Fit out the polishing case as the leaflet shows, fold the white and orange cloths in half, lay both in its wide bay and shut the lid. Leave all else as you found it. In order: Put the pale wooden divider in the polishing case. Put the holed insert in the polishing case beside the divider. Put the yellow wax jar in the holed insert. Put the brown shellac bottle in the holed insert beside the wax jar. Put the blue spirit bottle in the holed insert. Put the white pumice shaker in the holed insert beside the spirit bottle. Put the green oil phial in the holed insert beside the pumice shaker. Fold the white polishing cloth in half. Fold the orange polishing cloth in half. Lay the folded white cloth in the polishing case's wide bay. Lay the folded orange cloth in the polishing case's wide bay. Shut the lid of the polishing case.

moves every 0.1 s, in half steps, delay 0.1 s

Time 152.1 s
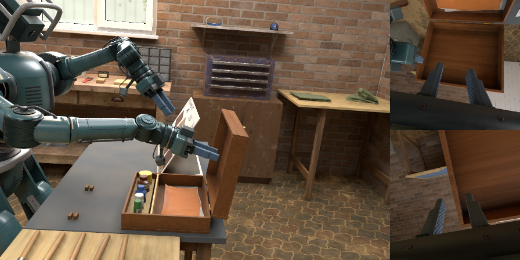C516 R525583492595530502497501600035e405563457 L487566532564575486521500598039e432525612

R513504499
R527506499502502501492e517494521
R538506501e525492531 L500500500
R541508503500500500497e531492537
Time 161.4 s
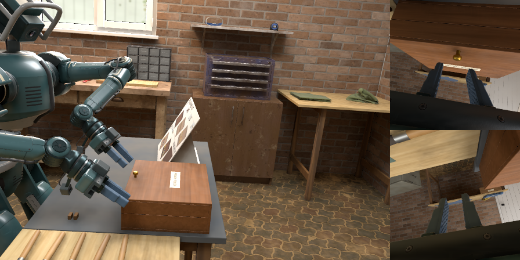C516 R467609463582557501497502600024e356559431 L450605530575564484521500598041e435540603

L467454507
L476468503
hold
hold
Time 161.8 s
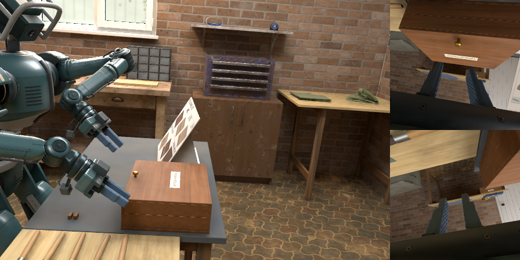C516 R467609463582557501497502600024e356559431 L445597531575565484521500598041e434535603

hold
L500500500
hold
hold
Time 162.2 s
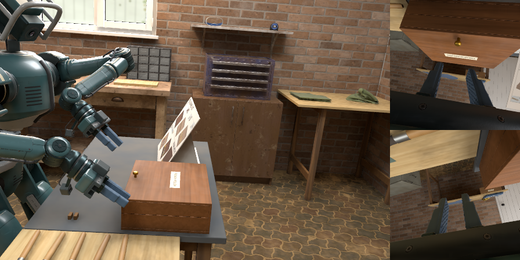C516 R467609463582557501497502600024e356559431 L445597531575565485521500598041e434535603

hold
hold
hold
hold
